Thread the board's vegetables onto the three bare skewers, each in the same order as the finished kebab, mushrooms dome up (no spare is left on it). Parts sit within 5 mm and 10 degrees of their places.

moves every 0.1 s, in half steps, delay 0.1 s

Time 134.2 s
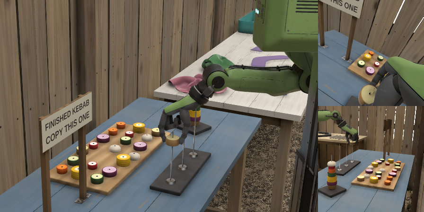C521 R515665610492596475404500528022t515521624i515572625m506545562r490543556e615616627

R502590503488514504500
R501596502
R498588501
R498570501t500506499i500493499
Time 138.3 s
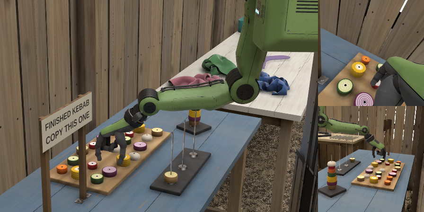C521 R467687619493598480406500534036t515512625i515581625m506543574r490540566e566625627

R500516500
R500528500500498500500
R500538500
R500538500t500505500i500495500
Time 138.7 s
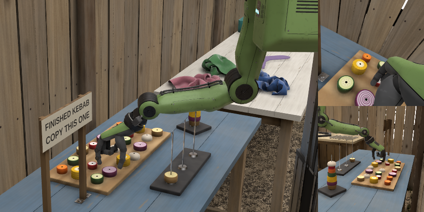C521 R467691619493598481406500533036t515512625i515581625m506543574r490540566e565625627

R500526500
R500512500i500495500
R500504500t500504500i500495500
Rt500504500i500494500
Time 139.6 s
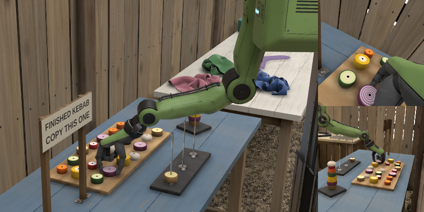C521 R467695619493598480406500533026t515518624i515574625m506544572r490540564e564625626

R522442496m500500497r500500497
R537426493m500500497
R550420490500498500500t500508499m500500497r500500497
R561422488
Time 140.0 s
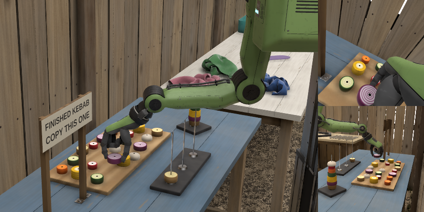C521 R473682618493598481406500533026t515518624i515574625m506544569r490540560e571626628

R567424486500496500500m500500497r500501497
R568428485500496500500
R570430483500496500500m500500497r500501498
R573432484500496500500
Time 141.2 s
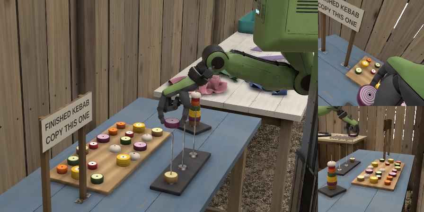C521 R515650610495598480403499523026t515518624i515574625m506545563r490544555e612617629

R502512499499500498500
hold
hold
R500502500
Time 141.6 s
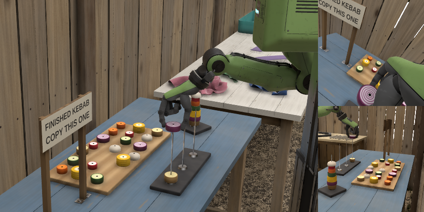C521 R515652610495598480403500523026t515518624i515574625m506545563r490544555e613617628

R500506500
R500510500
R500512500
R500516500
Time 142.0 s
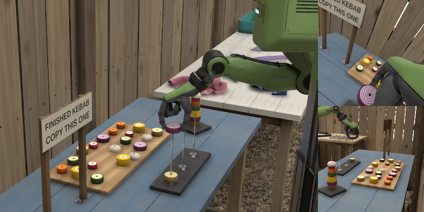C521 R515653610495598480403500523026t515518624i515574625m506545563r490544555e614616628

R500522500
R500538500497504502500
R501554502492508503500
R502566503486516505500
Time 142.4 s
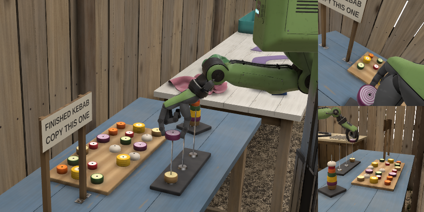C521 R515660610494597478403500525026t515518624i515574625m506545563r490544555e615616628

R502574503482520506500
R502582503486514505500
R501588502492508503500
R498578501
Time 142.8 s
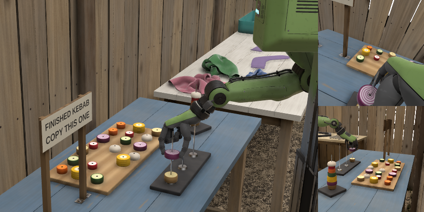C521 R516677610488594469406500535026t515518624i515574626m506545563r490544555e616615628

R498560501t501506499i500493499
R498538501t500502500i500498500
R500522500t500499500i500501500
Rt500498500i501502500
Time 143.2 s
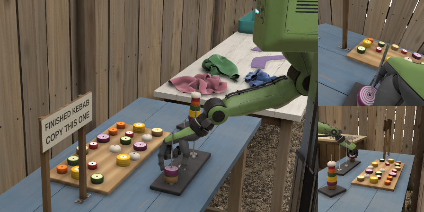C521 R515689610487594468407500536027t515518624i515575626m506545563r490544555e613617626

R500502500t500497500i500503500
Rt500496500i500504500
Rt500496500i500505500m500499505r500498504
Rm500500506r500497506
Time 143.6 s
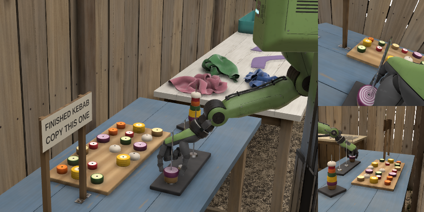C521 R515690610487594468407500536033t515514624i515579626m506545563r490543556e612617626

R500494500m500500506r500498507
R500480500m500500506r500499506
R500460500
R500432500m500500503r500500503
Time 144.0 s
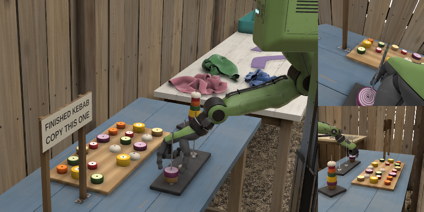C521 R515686610487594468407500536036t514512624i515581626m506544572r490540564e613617626

R502414499503498498500t501501500i500499500m500500502
R500408497509490496500r500500501
R498410497515484494500
R496410495516482495500
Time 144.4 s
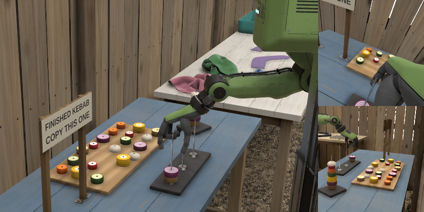C521 R516668610491596472405500532035t515513624i515581626m506544574r490541566e616615628

R486414495515486497500
R470426497
R447444499503500498500
R420472502502502499500
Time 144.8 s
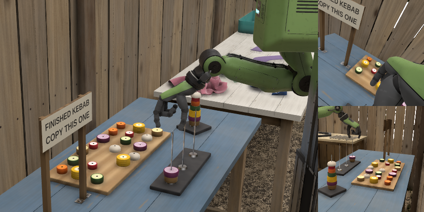C521 R511651610495598480403500524035t515513624i515580626m506544574r490540566e611618628

R401498504503502500500
R396518504504502499500
R401530504
R404538504503500500500
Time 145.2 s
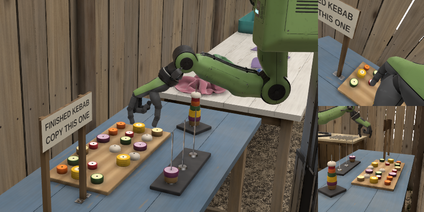C521 R490651611495598482403500525034t515513624i515580626m506544574r490540566e589625627

R406542504503498500500
R409548505504498499500
R409552505504498499500
R411556504503498500500
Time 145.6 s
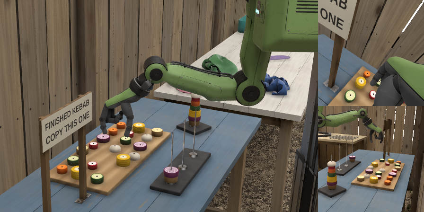C521 R470661612497599484403501524034t515513624i515580626m506544574r490540566e570626624

R414558504503498500500
R418562506503498500500
R425564506
R439562505501498502500
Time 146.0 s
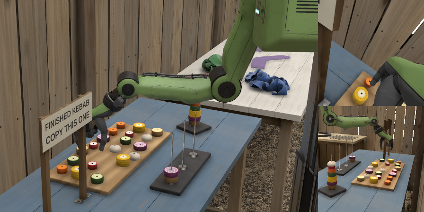C521 R451674612498599486403501522034t515513624i515580626m506544574r490540566e552623622

R459552505
R481538504
R494522502
R501510502
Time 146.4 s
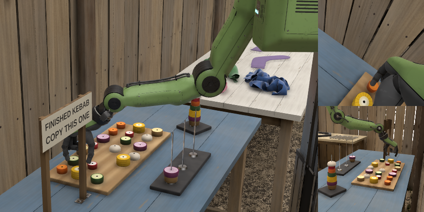C521 R444684613498599486402501522034t515513624i515580626m506544574r490540566e540619620

R501502502
hold
hold
R498514501
R498528501
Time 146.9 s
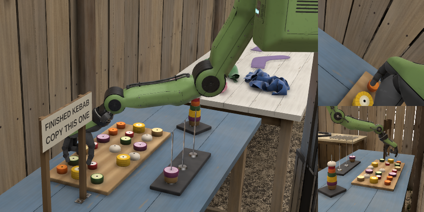C521 R444685613497599486402500522034t515513624i515580626m506544574r490540566e540619620

R500536500
R500538500t500504500i500496500
R500530500t500505500i500495500
R500518500i500495500
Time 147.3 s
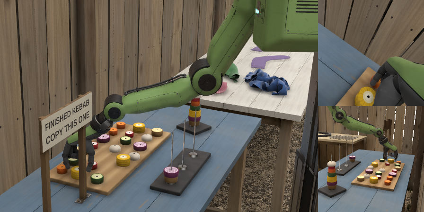C521 R444692613497599486402500521033t515514624i515580626m506544574r490540566e537617620

Rt500504500i500495500
Rt500504500i500494500
Rt499500500i500498500
Rt500504499i500495499m500500499r500500499
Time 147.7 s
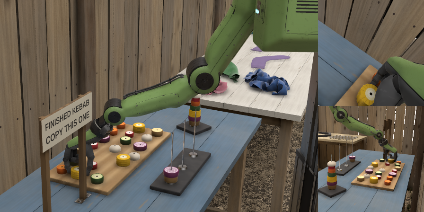C521 R444695613497599486402500521027t515518625i515574626m506544574r490540566e536616620

R500498500t500509498i501491498m500500497r500500497
R500486500i501492498
R503470500t501510499i501491499m500500497r500500497
R520452500m500500497r500500497
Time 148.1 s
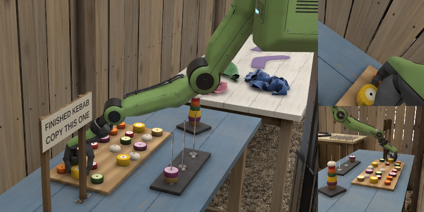C521 R443693613497599486402500521025t515518624i515573625m507544572r490541564e536617620

R543438498m500500497
R564432495i501491498m500500497r500500497
R575434494500498500500
R582438494t500508499m500500497r500501497
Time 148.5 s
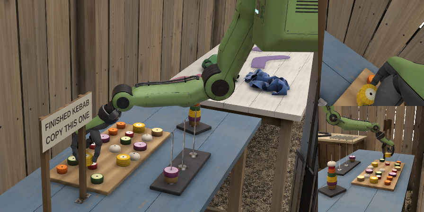C521 R452681613497599486402500522024t516519624i515573626m507544568r490541560e550622622

R585440494500498500500
R587444493m500500497r500501498
R588446492500498500500
R591448492
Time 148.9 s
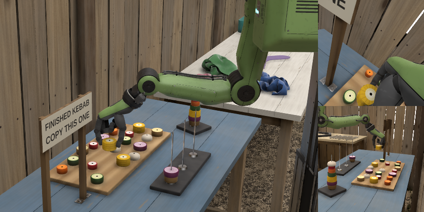C521 R470668612497599487402499520024t515519624i515572625m507544565r490542557e569626624

R591450492499496498500m500501498r500501499
R591452492
R592454494500496500500
R594458493500496500500
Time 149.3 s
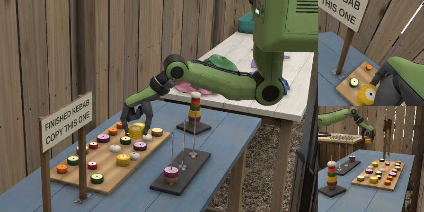C521 R490657611497599487402499518025t515519624i515572625m507545563r490543556e587625626

R592464494499496498500
R582476494499496498500
R565488494499496498500
R541504495
